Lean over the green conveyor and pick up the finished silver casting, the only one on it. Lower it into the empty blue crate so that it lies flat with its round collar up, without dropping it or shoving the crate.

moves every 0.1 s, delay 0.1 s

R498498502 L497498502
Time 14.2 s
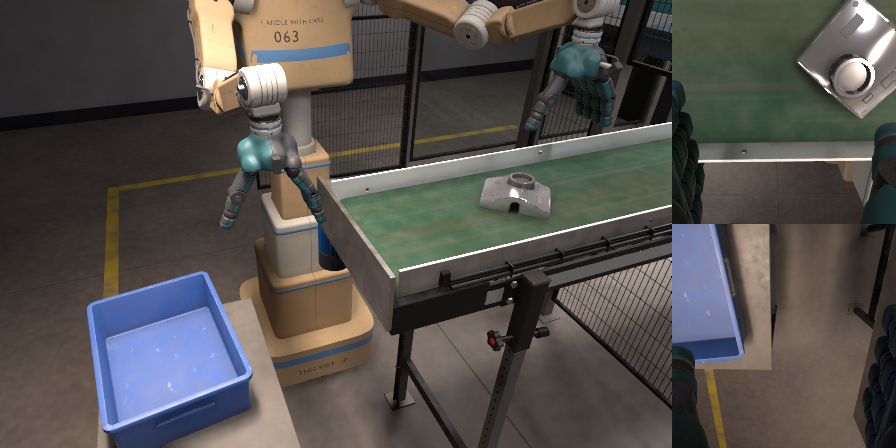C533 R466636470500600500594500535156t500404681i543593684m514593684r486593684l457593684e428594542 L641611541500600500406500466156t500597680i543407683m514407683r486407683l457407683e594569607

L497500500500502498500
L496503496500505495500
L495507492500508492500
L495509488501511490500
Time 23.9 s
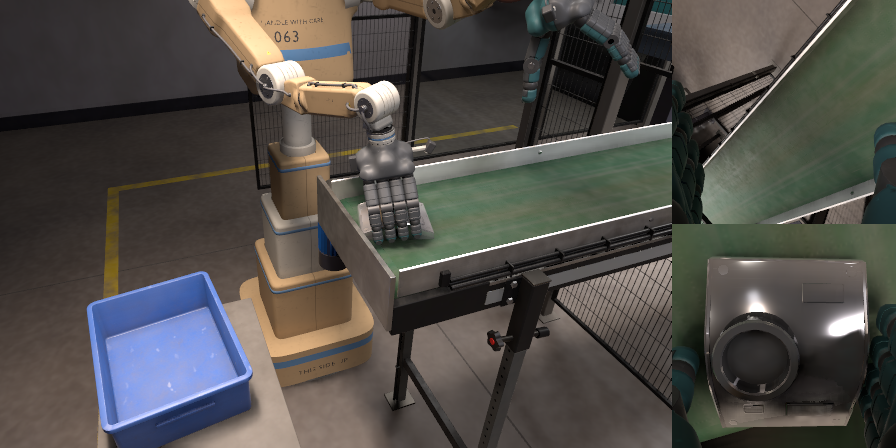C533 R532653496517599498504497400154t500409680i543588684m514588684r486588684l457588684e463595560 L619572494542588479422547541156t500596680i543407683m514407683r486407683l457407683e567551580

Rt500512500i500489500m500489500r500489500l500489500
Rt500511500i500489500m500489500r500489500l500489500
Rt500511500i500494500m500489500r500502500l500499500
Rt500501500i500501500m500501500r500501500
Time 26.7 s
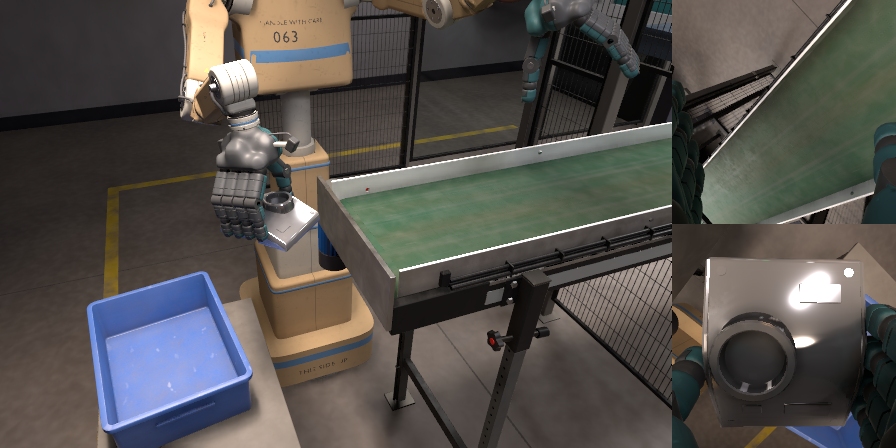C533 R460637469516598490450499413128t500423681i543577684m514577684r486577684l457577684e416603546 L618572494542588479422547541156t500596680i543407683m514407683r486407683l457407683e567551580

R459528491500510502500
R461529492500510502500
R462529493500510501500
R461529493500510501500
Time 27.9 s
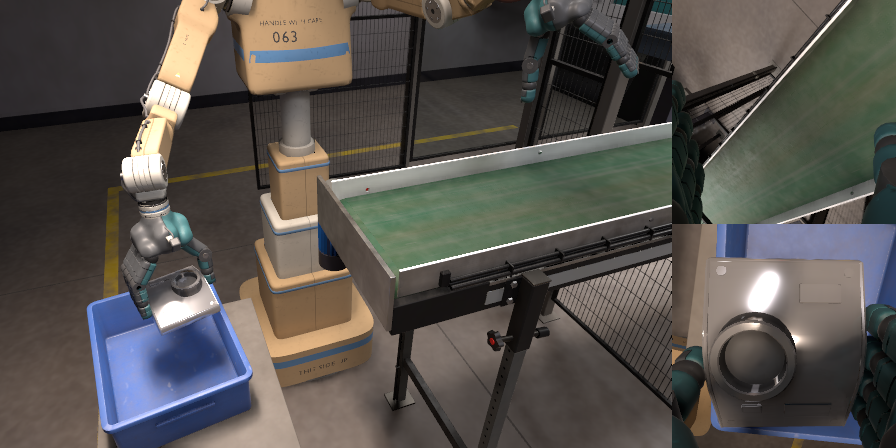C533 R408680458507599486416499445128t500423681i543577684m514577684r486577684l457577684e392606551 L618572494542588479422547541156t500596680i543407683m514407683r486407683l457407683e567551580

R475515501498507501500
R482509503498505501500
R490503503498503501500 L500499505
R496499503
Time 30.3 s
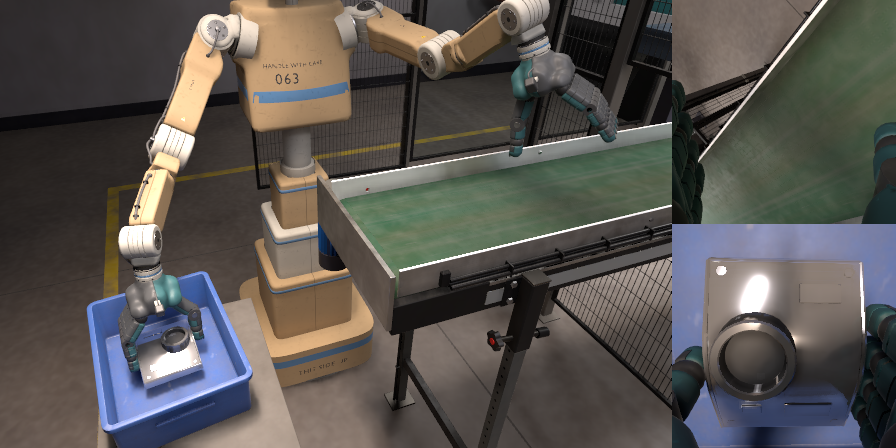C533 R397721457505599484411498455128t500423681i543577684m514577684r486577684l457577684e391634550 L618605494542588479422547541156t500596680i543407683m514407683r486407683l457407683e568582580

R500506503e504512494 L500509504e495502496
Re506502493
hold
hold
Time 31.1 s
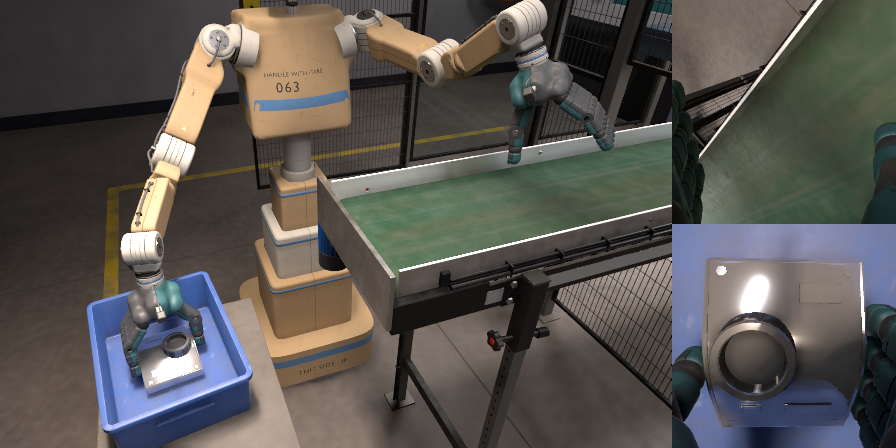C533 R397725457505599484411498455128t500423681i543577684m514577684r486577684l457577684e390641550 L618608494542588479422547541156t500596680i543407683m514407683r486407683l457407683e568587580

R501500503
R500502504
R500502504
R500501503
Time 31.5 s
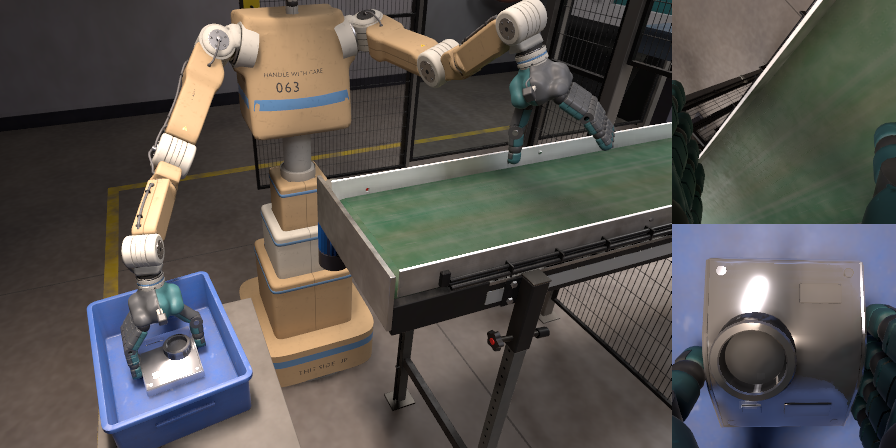C533 R397727457506599484411498455128t500423681i543577684m514577684r486577684l457577684e391641550 L618608494542588479422547541156t500596680i543407683m514407683r486407683l457407683e568587580

R501500502
R501495504
R501495504
hold
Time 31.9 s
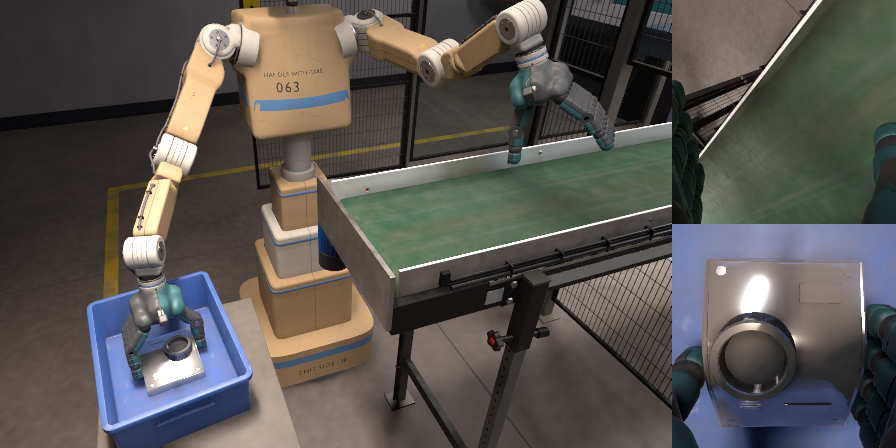C533 R397728458505599484411497455128t500423681i543577684m514577684r486577684l457577684e391641550 L618608494542588479422547541156t500596680i543407683m514407683r486407683l457407683e568587580

R500495502
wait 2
R500497503t500516502i500492501m500493501r500492501l500492501
Rt500507502i500496501m500497501r500496501l500496501
Rt500499500i500501500m500501500r500501500l500501500
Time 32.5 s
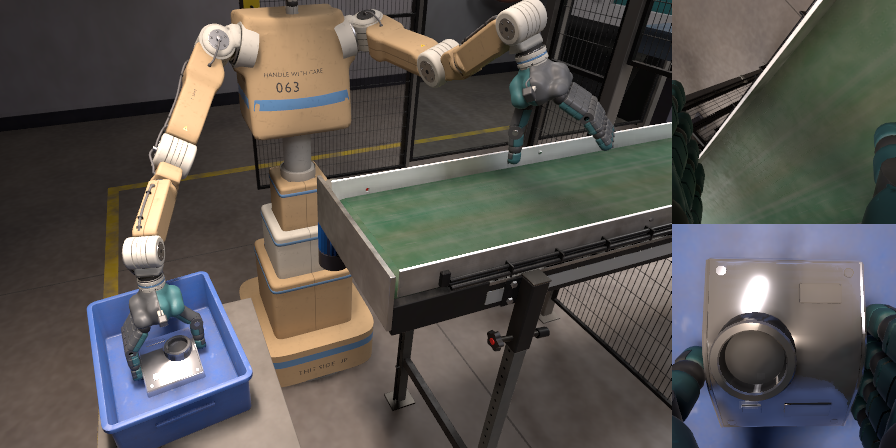C533 R397728457505599484411497455128t500423681i543577684m514577684r486577684l457577684e391641549 L618608494542588479422547541156t500596680i543407683m514407683r486407683l457407683e568587580

Ri500501500m500501500r500501500l500501500
Rt500499500i500502500m500502500r500502500l500502500
Rt500498500i500502500m500502500r500502500l500502500
Rt500496500i500504500m500504500r500504500l500504500
Rt500489500i500507500m500507500r500508500l500507500
R500497503i500508500m500508500r500508500l500508500
Rt500492500
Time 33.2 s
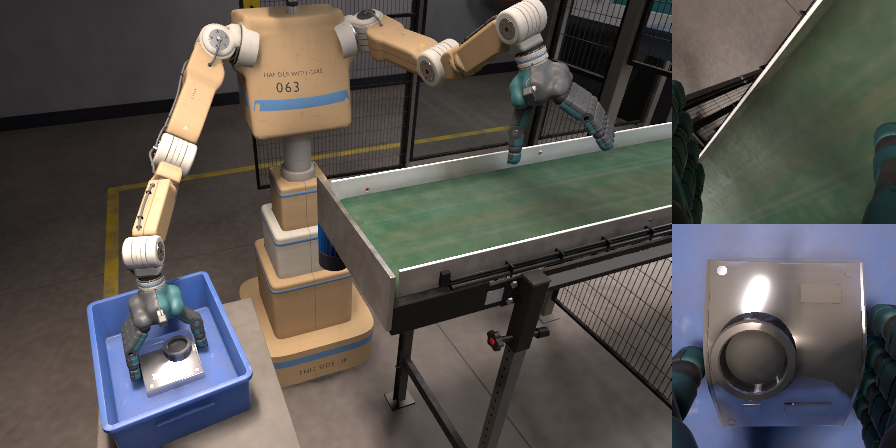C533 R397728457506599484411498455140t500417681i543582684m514582684r486582684l457582684e391640549 L618608494542588479422547541156t500596680i543407683m514407683r486407683l457407683e568587580

hold
hold
hold
R501490502
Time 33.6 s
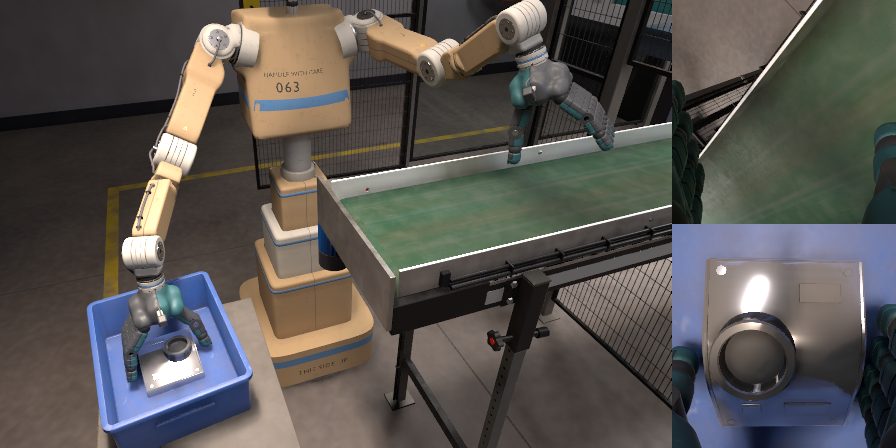C533 R397728457506599484411498455154t500409680i543588683m514588683r486588683l457588683e391640549 L618608494542588479422547541156t500596680i543407683m514407683r486407683l457407683e568587580

R501480502
R500467503
R500458503
R500452502
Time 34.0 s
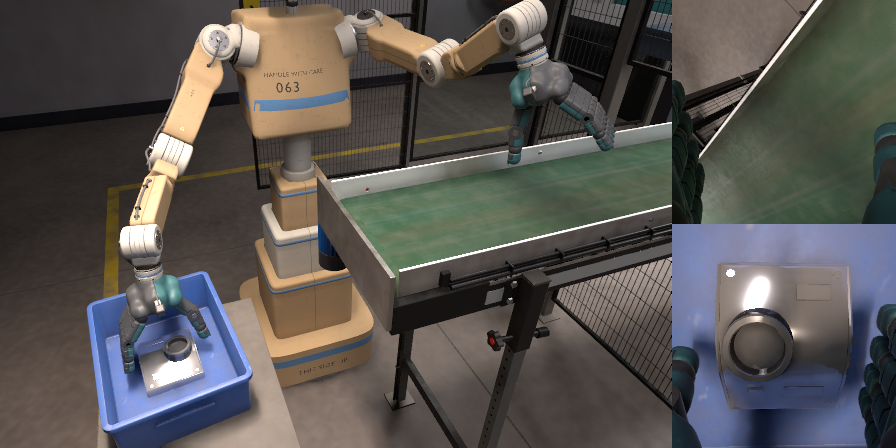C533 R397718457505598483411497455154t500409680i543588683m514588683r486588683l457588683e388641551 L618608494542588479422547541156t500596680i543407683m514407683r486407683l457407683e568587580

R501451502
R501451502
R501451502
R500458501
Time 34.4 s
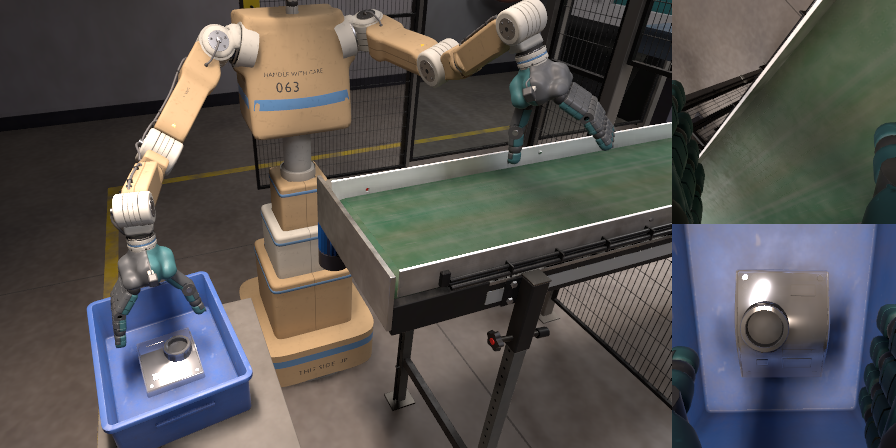C533 R397698458505598483411497455154t500409680i543588683m514588683r486588683l457588683e381639552 L618608494542588479422547541156t500596680i543407683m514407683r486407683l457407683e568587580

R500467501
R501480502
hold
hold
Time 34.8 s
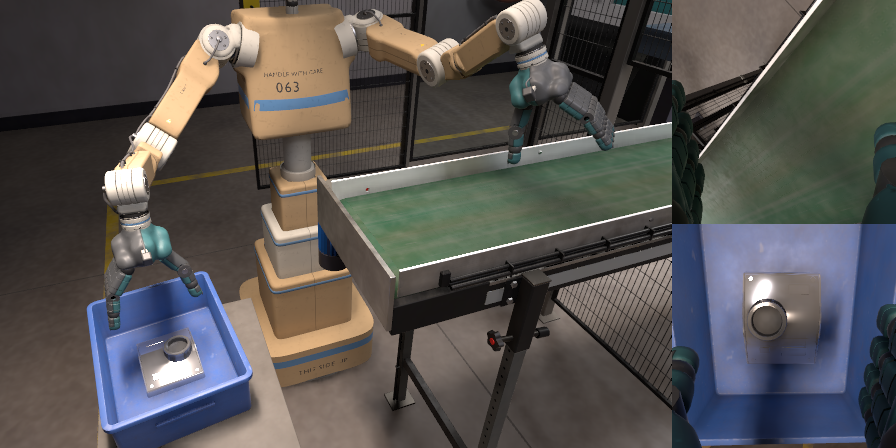C533 R397687457505598483411497455154t500409680i543588683m514588683r486588683l457588683e378634550 L618608494542588479422547541156t500596680i543407683m514407683r486407683l457407683e568587580

hold
hold
R501497502
R503497502
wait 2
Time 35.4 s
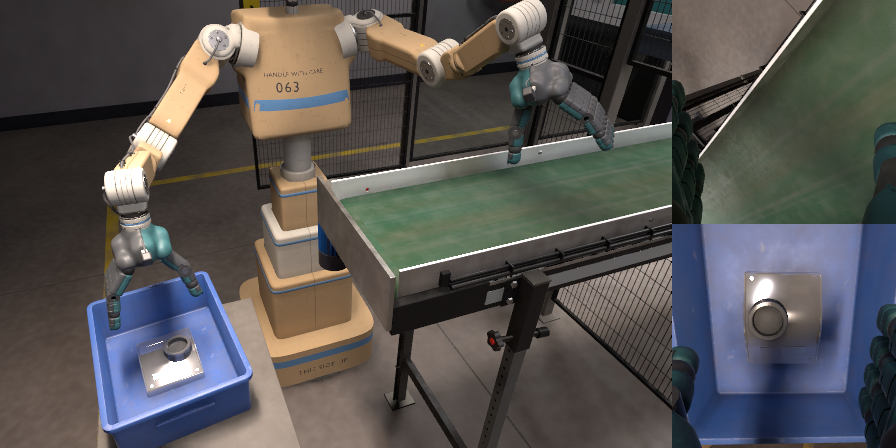C533 R397687457506599484411498455154t500409680i543588683m514588683r486588683l457588683e378634550 L618608494542588479422547541156t500596680i543407683m514407683r486407683l457407683e568587580

hold
hold
hold
hold
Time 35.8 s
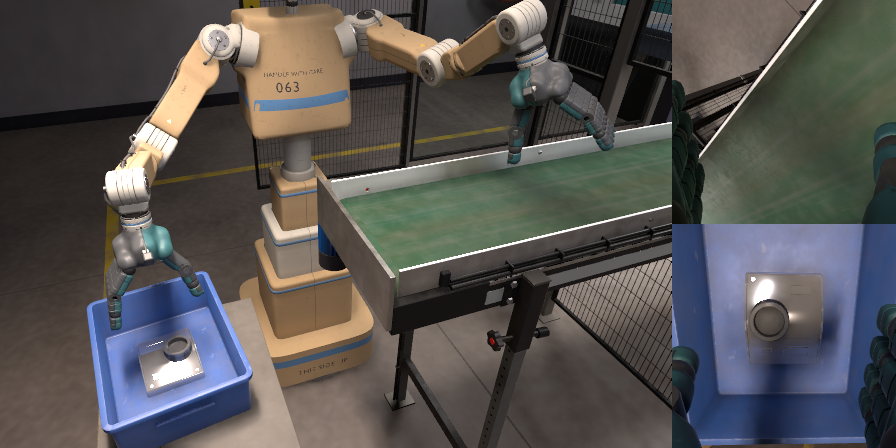C533 R398687457506599484411498455154t500409680i543588683m514588683r486588683l457588683e379634550 L618608494542588479422547541156t500596680i543407683m514407683r486407683l457407683e568587580

hold
hold
hold
hold
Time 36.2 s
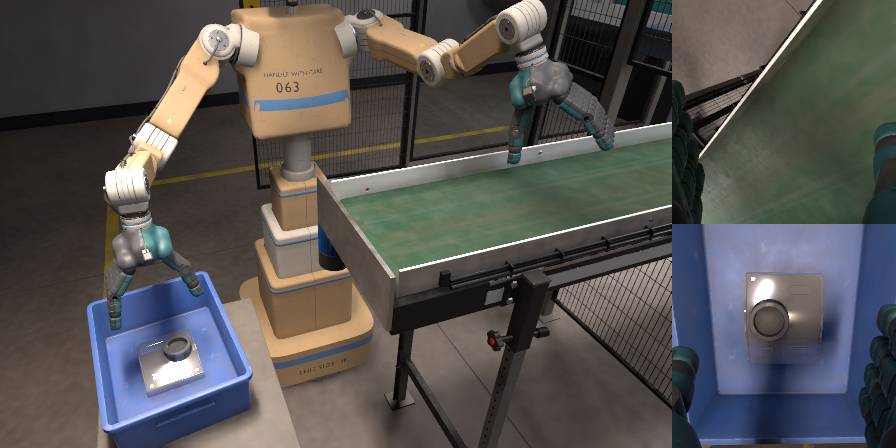C533 R398687457506599484411498455154t500409680i543588683m514588683r486588683l457588683e379634550 L618608494542588479422547541156t500596680i543407683m514407683r486407683l457407683e568587580

done
